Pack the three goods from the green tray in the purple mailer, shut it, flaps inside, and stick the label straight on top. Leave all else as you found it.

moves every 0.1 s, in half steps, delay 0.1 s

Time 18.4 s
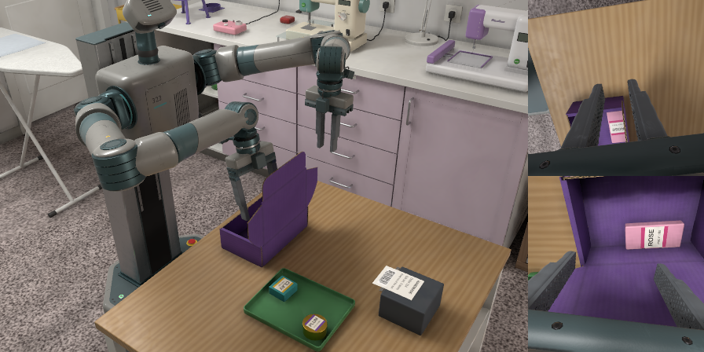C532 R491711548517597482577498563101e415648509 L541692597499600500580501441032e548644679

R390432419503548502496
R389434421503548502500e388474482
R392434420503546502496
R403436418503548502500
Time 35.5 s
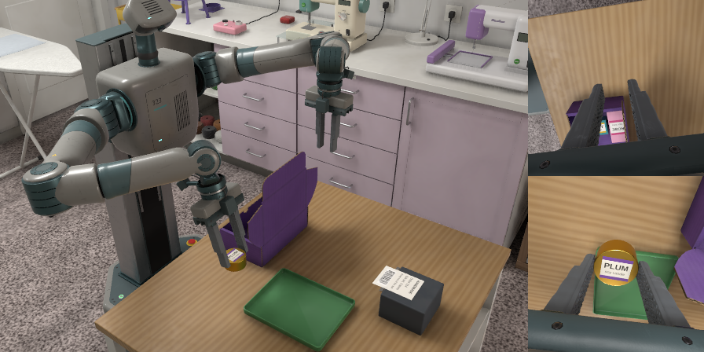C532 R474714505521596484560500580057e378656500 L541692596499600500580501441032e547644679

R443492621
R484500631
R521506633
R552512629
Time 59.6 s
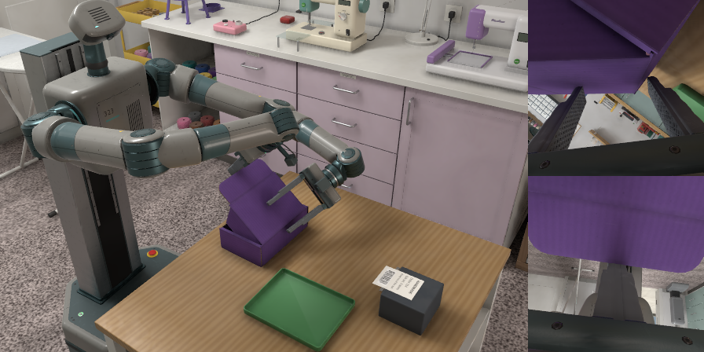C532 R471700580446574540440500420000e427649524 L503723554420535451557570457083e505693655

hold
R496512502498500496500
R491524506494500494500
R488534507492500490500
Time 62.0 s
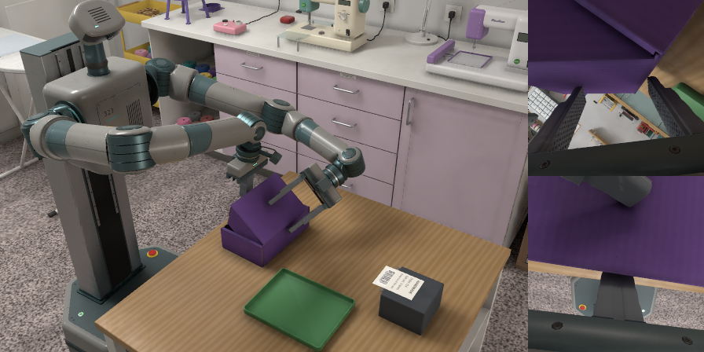C532 R480726574491599507440500420000e421643518 L504722554420535451557570458083e505692654

hold
R501498496490500489500 L490506505493502488500
R501498496484500480500 L487508506485502479497
R499498497480500473500 L487512508479502470500
R500496500480500473500 L487514508476502468497e513504556
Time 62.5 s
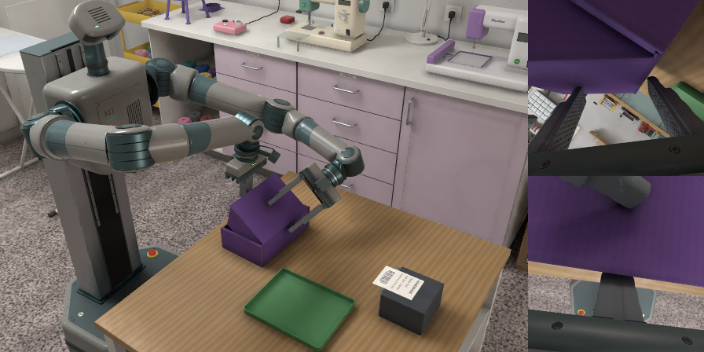C532 R480727574494600504440500420000e420642518 L503723554421537450560567456082e506693657

R495498504482500476500 L487516508476500468500e515506555
R492496505486500481500 L488516507477500469500
R487492508492500487500 L491512506485500476500
R485486509 L493508503489502483500
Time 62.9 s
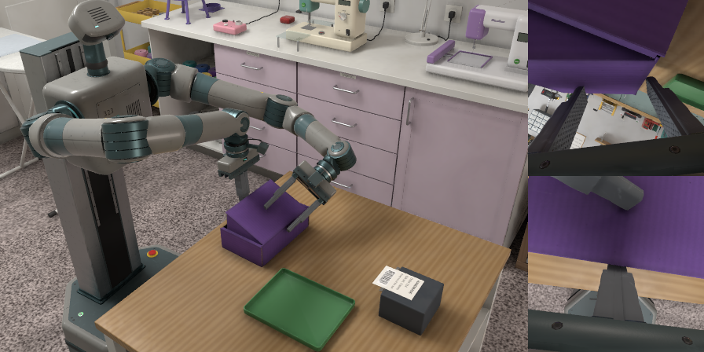C532 R480727574508599493440499420000e419637519 L502725555428543445570550448080e508693666

R482482510 L496506502495502490500
R479482510 L494504501495502492500
R480480513 L494504501495500492500
R481480511 L494504501494500491497
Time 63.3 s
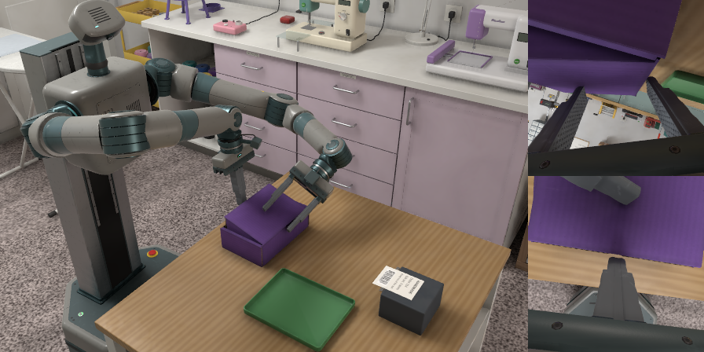C532 R477725576511599492440500420000e418634519 L502725555431545443573542445080e509694670

R486484510 L493506503490500486500
L495510504485500479500
L495512504480500473500
R497498501 L495512504481500471500
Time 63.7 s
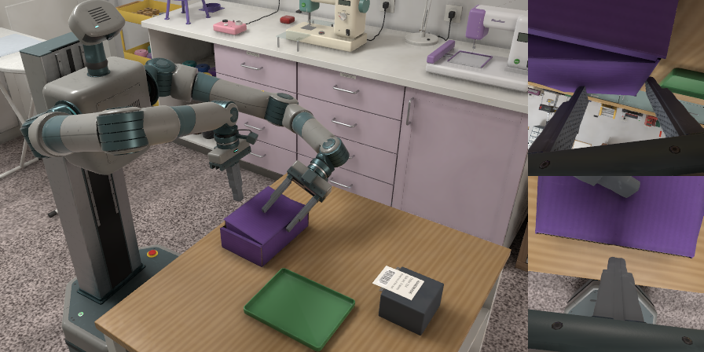C532 R475722578511599492440500420000e417632519 L501726556434547441575535444077e509695673

L494508501484500477500
hold
hold
hold
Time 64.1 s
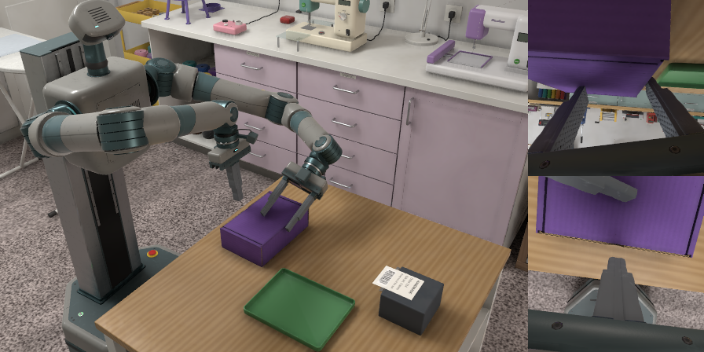C532 R475722578511599492440500420000e417632519 L501728556440549436579520441077e509697678

hold
L505482496
L512462493501500498492
L526440505505502492500e510450485
L537434524510502485488e515430495
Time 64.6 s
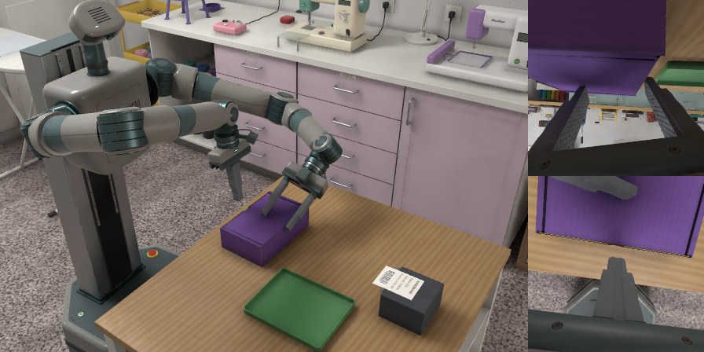C532 R475722578511599492440500420000e417632519 L502726556441549436579519441068e509696678

L549446553516504475500e516420515
R498498499498500499500 L554464578522504469487e515420531
R510494488494494498500 L558476595526504464500e513424542
R525486473488488500510 L559480600528506464487e509426541
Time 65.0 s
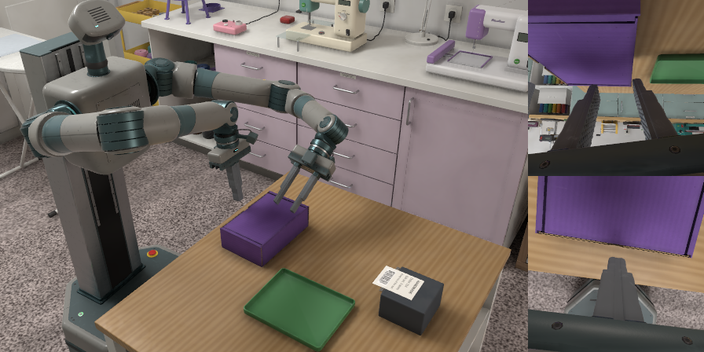C532 R475722578511599491440500420000e417632519 L509717562446560441580515441044e512684680

R543478456479478499507 L558482602528506464500e507430538
R559472443474472500506 L559482603528506464489e504434538
R568468432468468498500 L556482601527506463500e502440537
R573466428468466498504e514490523 L555482595526504464494e499444535
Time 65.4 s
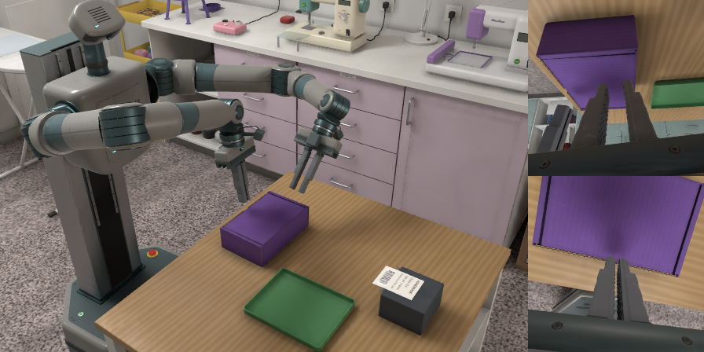C532 R481720572512598484448492415005e418630521 L519715578458578453580507441020e513672688

R575468425466464497500e516486530 L546484580521504471500e499454528
R577472426465464499500 L535488561517502478500
R577480426463464498500 L519492536511502486500
R577486426463464498504
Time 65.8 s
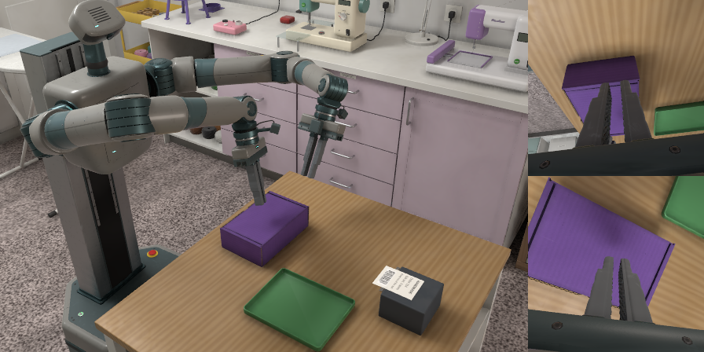C532 R493715560517594469466477409009e421628526 L527713592472589464580501439014e513664694

R577494426464462496500
R578502424466462497500
R580508425466464497500
R580514428466464497505
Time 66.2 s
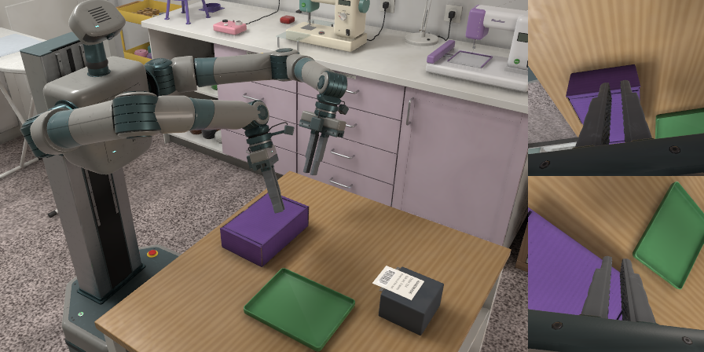C532 R506714548526586456484459410013e424628529 L528712595474591466579500439014e513663695

R580518428464464496500e523530515
R579518430464462496500
R579518430464462496500
R579518430466462497505
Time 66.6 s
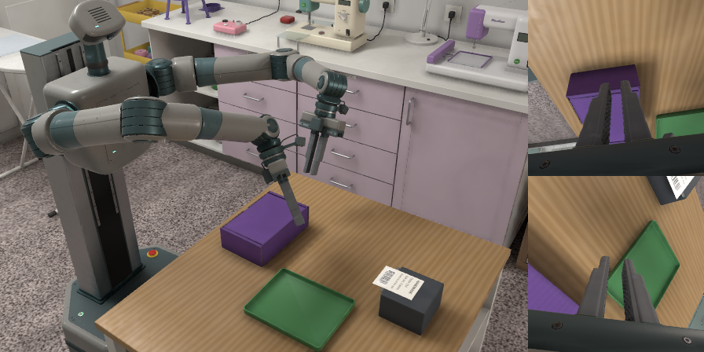C532 R520716536536576447501442418018e427633532 L528712595474591466579500439014e513663695

R579520430466462497500
R580518432466462497500e518556498
R580520435466462497500e514576485
R580518435466462497504e512582482
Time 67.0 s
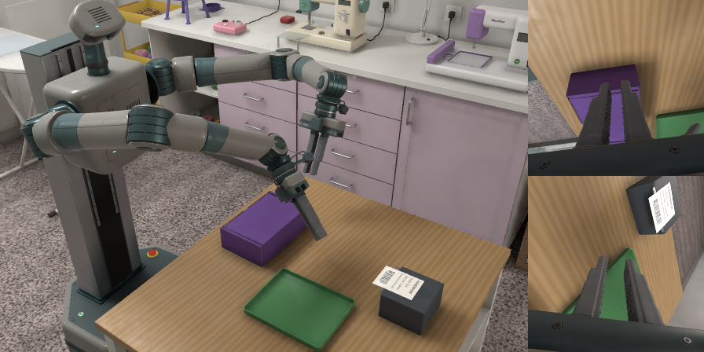C532 R533720525548565442516428433023e430639532 L528712594474591466579500439014e513663695

R580520432464464496500e512578489
R580518432464464496500
R577518436466464497500 L497498501
R573518443468464498503
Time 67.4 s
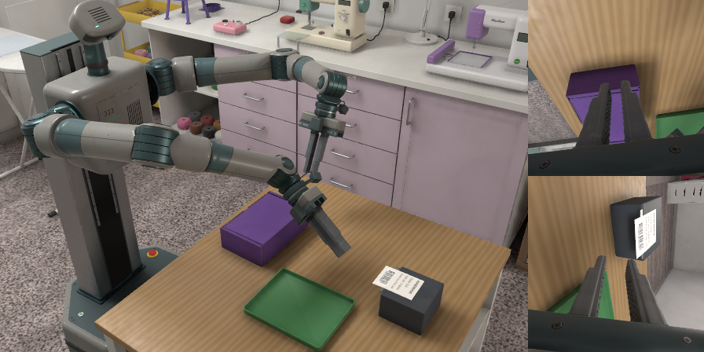C532 R547723514561554441527417452027e432650530 L528712594474591466579500439014e513663695

R560514451473470497500
R546512463479476499500
R527506477488484497500
hold
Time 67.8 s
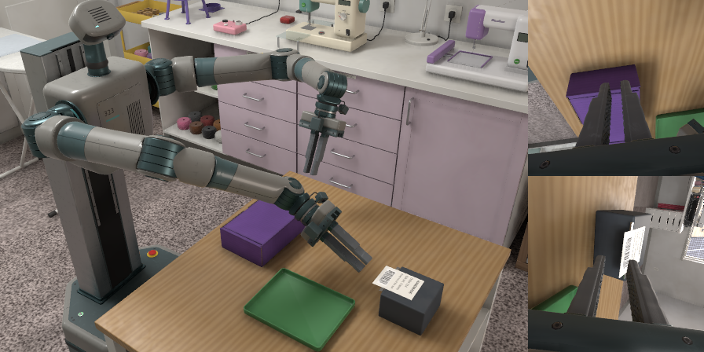C532 R558725505571544445534410471030e434658531 L528712595474591466579500439014e513663695

hold
hold
hold
hold
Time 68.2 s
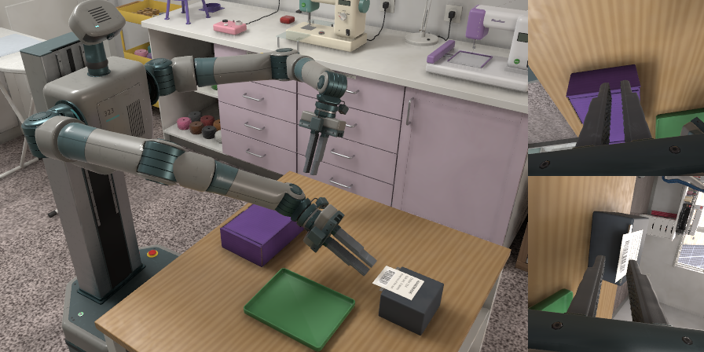C532 R560726504573542446534409475030e434660531 L528712595474591466579500439014e513663695

hold
L497498498
R496498499
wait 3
R512496489500500500495
R527494477500500500490
R538494470
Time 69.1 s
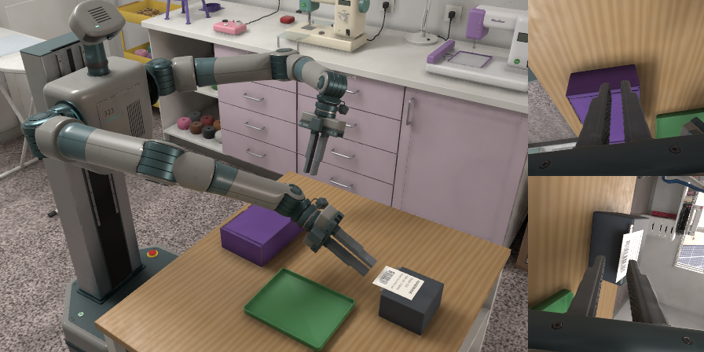C532 R560726504573542446534409475029e434660531 L528712594474591466579500439014e513663695

R538494470e525558535
R526496479
hold
hold
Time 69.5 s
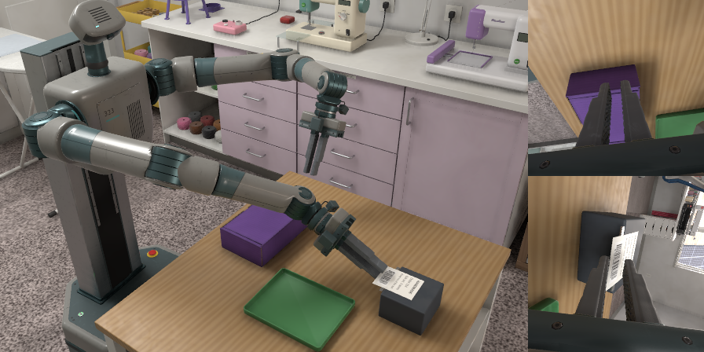C532 R567726499573543446534409475020e437667535 L528712594474591466579500439014e513663695

R496496499500500500480
hold
hold
R494502501500500500500
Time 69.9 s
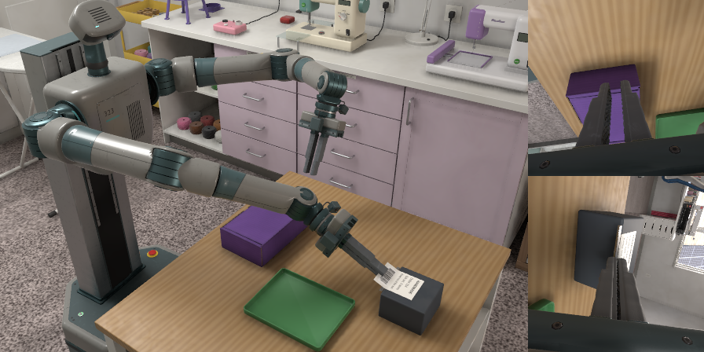C532 R567725498573542446534409475000e437668536 L528712594474591466579500439014e513663695

hold
R494502501
hold
hold
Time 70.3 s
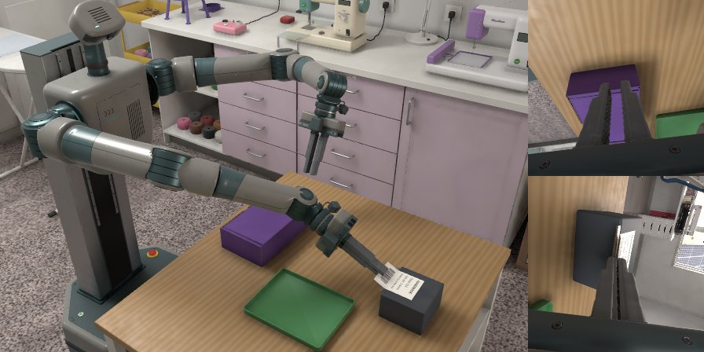C532 R567725498573542446533409475000e437668536 L528712594474591466579500439014e513663695

R494480501
R494456501
R494426501
R491412503
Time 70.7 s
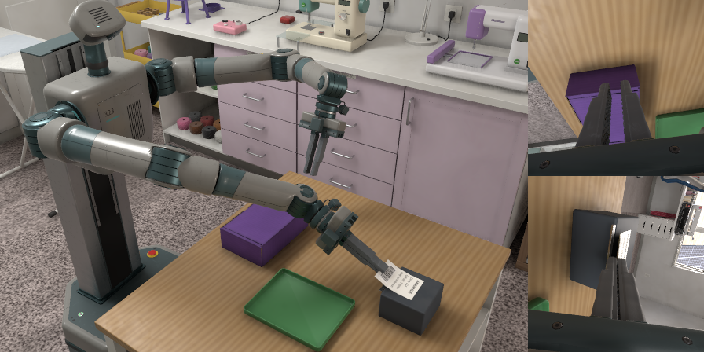C532 R567722498573542446534409475000e437666535 L528712594474591467579500439014e513663695

R479414515
R462428530
R435454553
R413478575
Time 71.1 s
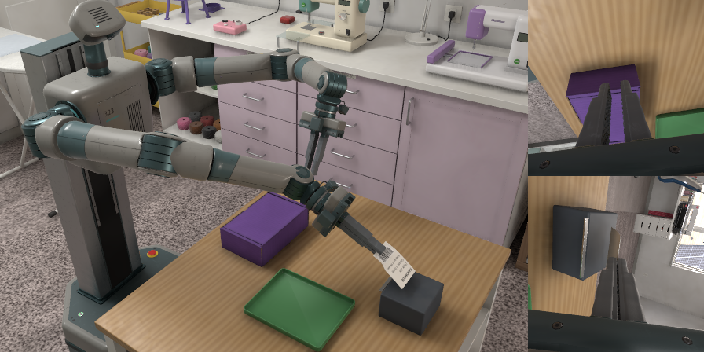C532 R564709501573542446534409475000e434656532 L528712594474591466579500439014e513663695

R397496588e460440462
R391502594e466448471
R389504595500502500500e473456480
R389506595e478464486
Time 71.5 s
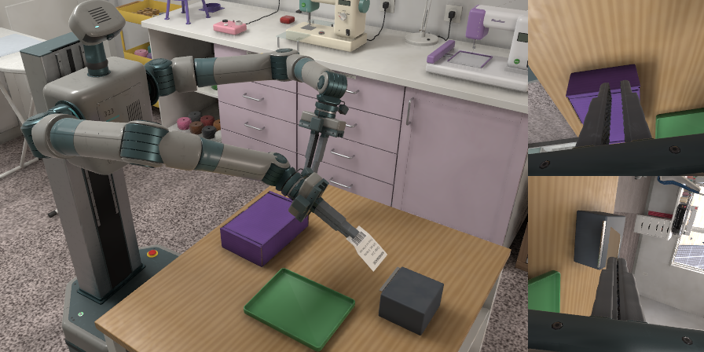C532 R548708515573542446534409475000e427644525 L528712594474591466579500439014e513663695

R389506595e484470492
R390506596e490472501
R390506596e496476507
R390506596e501480513
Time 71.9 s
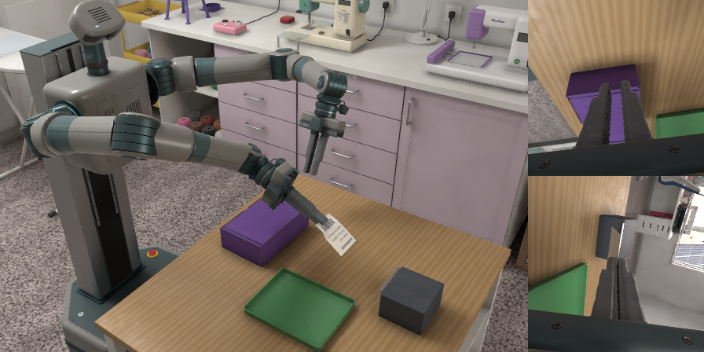C532 R531709531573542446534409475000e423638523 L528712594474591466579500439014e513663695

R390506596e506484516
R389508595e514488526
R389506595
R390506596
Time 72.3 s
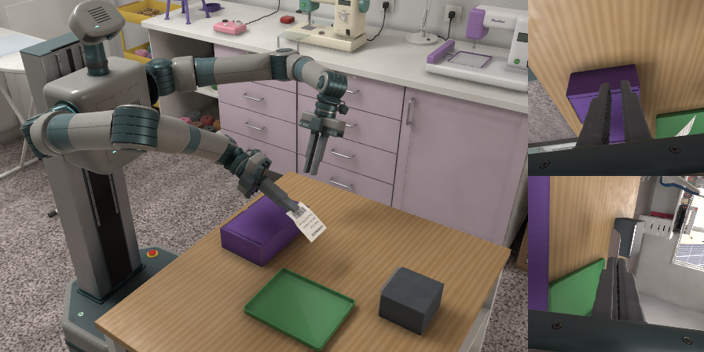C532 R513710546573542446534409475000e423634525 L528712594474591466579500439014e513663695

R394506593
R397508588e533504548
R413506575500502500500
R431504558
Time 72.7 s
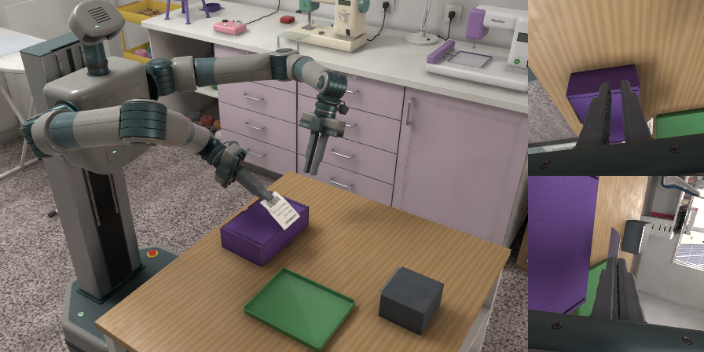C532 R497711561573542446534409475000e427633530 L528712594474591466579500439014e513663695

R458502535
hold
hold
R494500501500502500500
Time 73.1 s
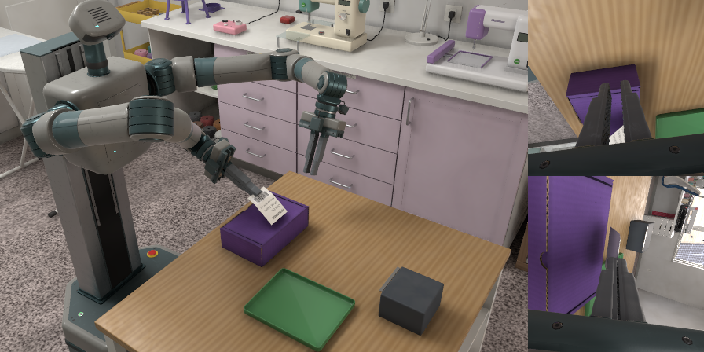C532 R490711567573542446534409475000e430634535 L528712594474591466579500439014e513663695

hold
R497498501
hold
R497504501 L489498491
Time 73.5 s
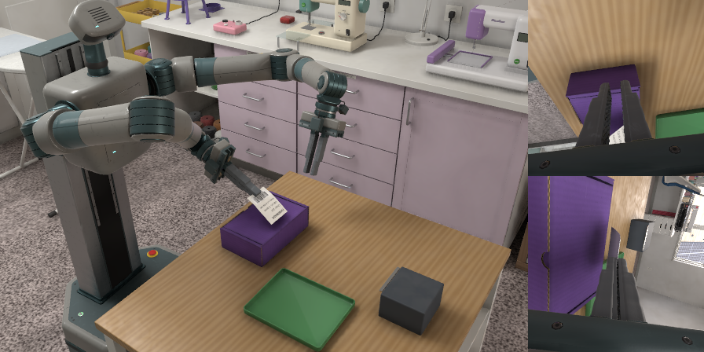C532 R490712567572542445534409475000e430634536 L528712594474591466579500439014e513663695

R497512501 L475500472
R496522502 L459502452
R496528502500502500500 L449504436
R493530503 L443506430
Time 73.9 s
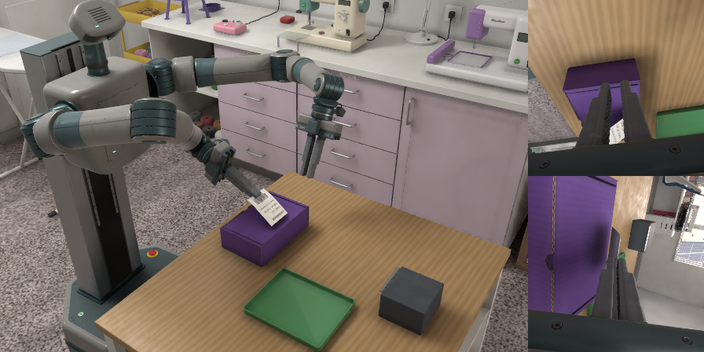C532 R490714567572542445534409475000e431635536 L525713590474591467579500439014e513663692

R490530505 L441506426e500502438
R488530507 L441506426e498500437
R487532508 L439506425e496498436
R487534508 L438506424e494498432
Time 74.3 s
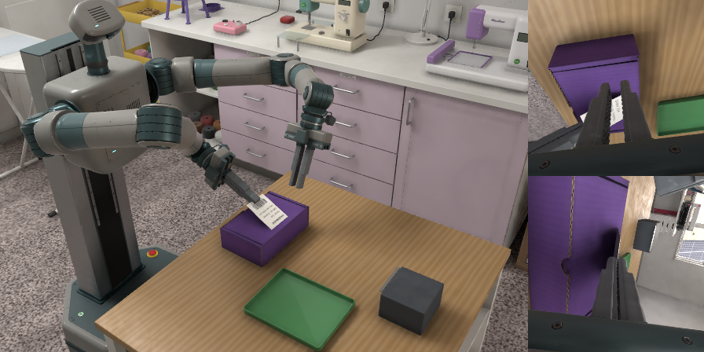C532 R489719568572542444533409475000e433640537 L516714578474591467579500439014e513663684

R488532507 L438506424
R491524503 L439506425
R493514503 L441508429
L449516438
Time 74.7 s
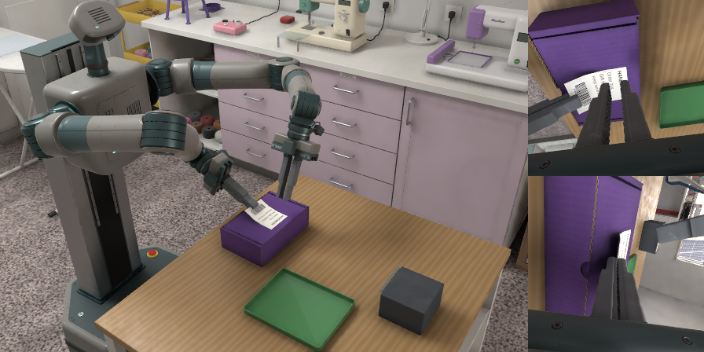C532 R488724569572542444533409475000e435645539 L506715566474591467579500439014e512663673

L459530452
L471538467
R497498501 L481544478e496522481
L487536487
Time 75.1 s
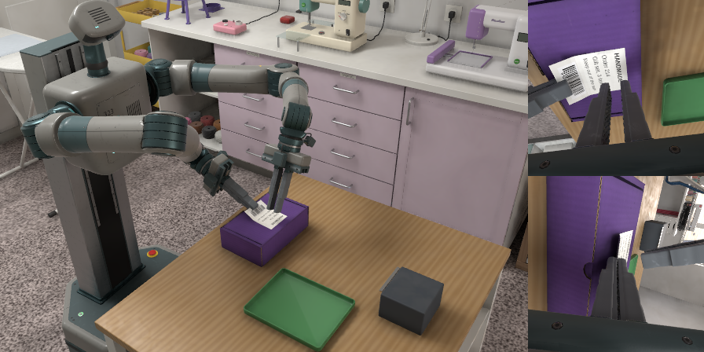C532 R487725569572542444533409475000e436646539 L500720558474591467579500439014e511665665

hold
hold
hold
hold
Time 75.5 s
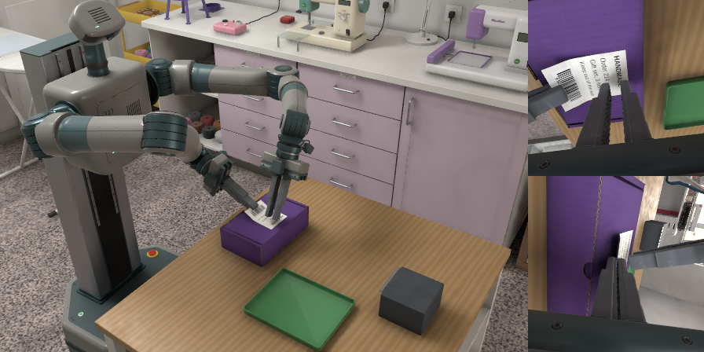C532 R487725569572542444533409475000e436645539 L499724557474591466579500439014e510667664

L498506499
L498514499
L497520501
R497496501500500500510 L497520501
R497492501500500500508
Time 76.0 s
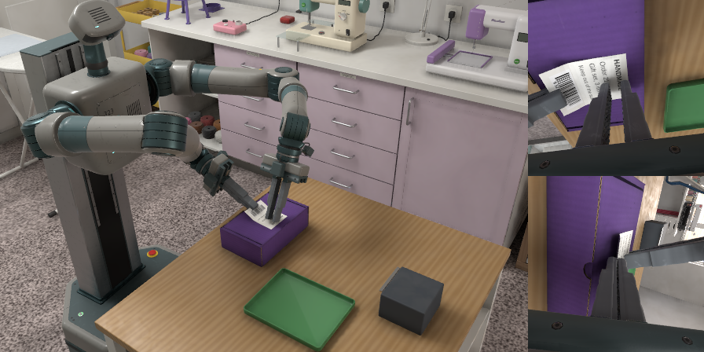C532 R487725569572542444533409474002e436645539 L499726557474591467579500439014e510668664

R497490501
R498490499500500500503
hold
hold
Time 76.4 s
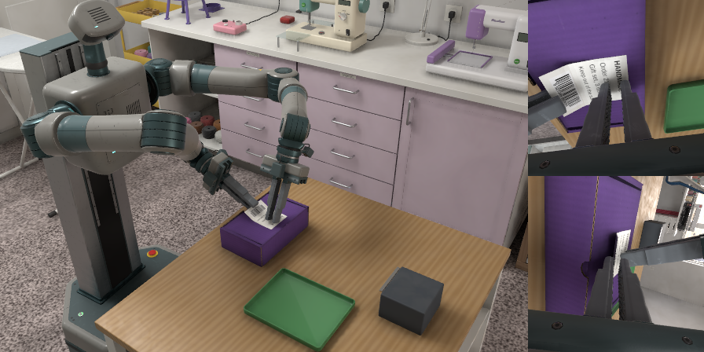C532 R487724569572542444534409475011e436645539 L499727557474591466579500439014e510669664

R496496499e499492502
R483490511e504476517
R469478518e504456534
R459454512e491428528
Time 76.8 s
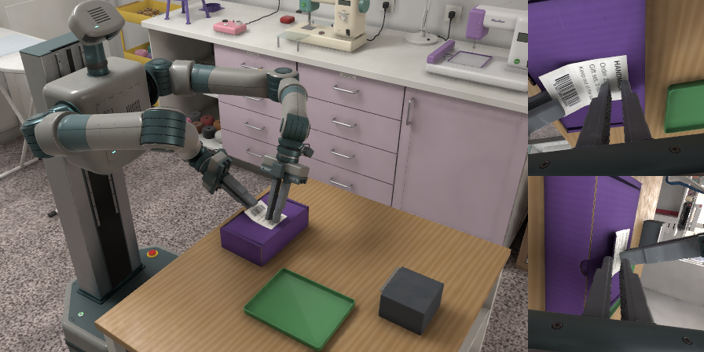C532 R486723570572542445534409474011e435643540 L499727557474591466579500439014e510669664

R457430489500500500532e470398516
R468416450e440386475 L497492501
R481410416500502500540e415392436 L492480505
R493414390502502501539e395410405 L474478519
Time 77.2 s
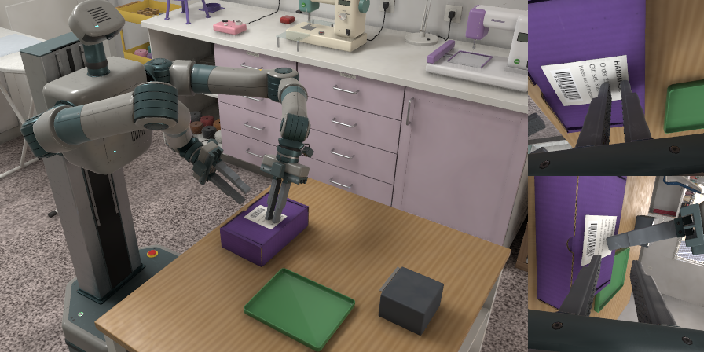C532 R481712567572542445534409475051e432629543 L499727557474591466579500439014e510669664

R500418379500502500540e384426392 L456482531
R503422378500500500534e378438394 L456502531
R504426383500500500537e378450404 L471518522
R505436401e394462424 L486522510
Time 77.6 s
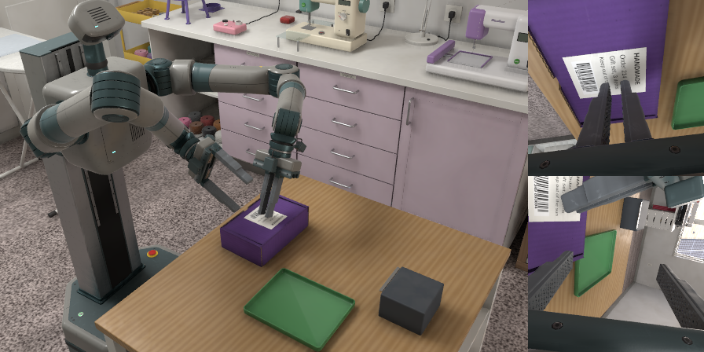C532 R481699548572543445534409474126e415616528 L494725561475591466579499439014e511667668

R503452421e417476444 L495518504
R502470453 L497510501
L499504502
R500492493 L498492503
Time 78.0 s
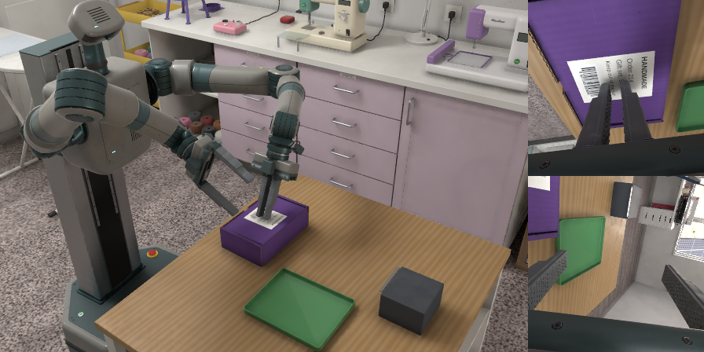C532 R482692536571543445534410474128e400610517 L493727561475591466579499439014e511669669

L494480506
L475476520
L457482534
R496498502 L457502534
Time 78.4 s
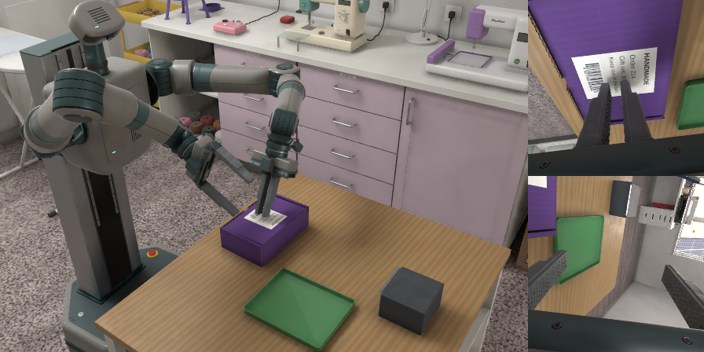C532 R482692535571543445534410474128e398610517 L491725563475591466579500439014e512668670

L469518523
L486522510
L493518503
L497510501
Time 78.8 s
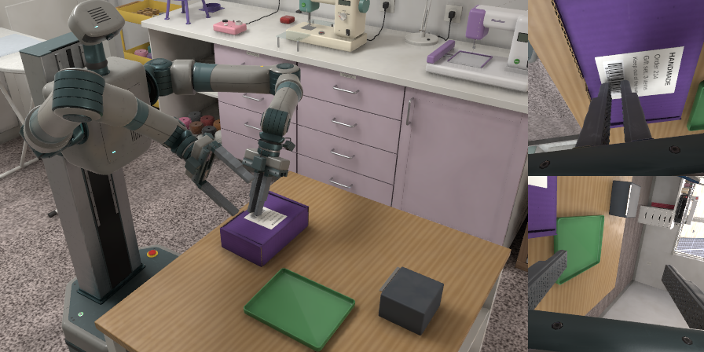C532 R482692535571543444534410474128e398610517 L486727566475591466579500439014e512669673

hold
hold
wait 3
L499486502e501490496
Re504500501 L503466507502500501524e500478500
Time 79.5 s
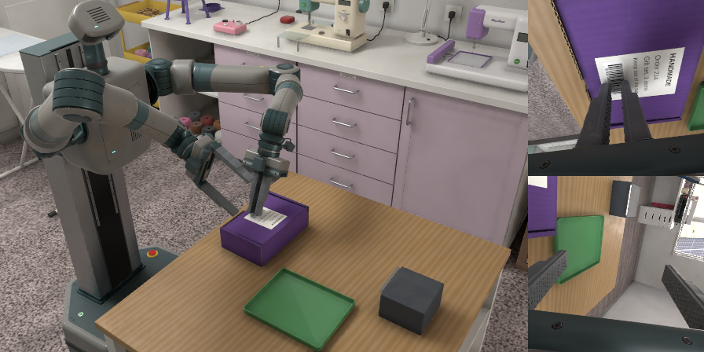C532 R482692535571543444534410474128e399610517 L486727566475591466579499439014e512669674

L517444525e502468523
L535432549500500500540e504466545
L551430569500500500528
L562430581500502500532
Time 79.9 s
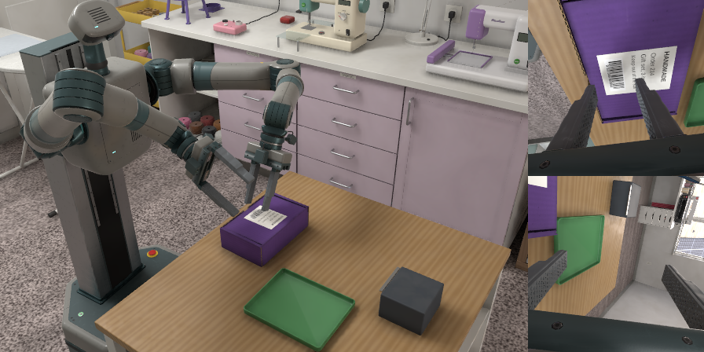C532 R482692535571543444534410474128e398610517 L489721569474591467579500439061e512665677

L565434587
L565436587500500500524
L561438585e496474572
L558442580500500500510
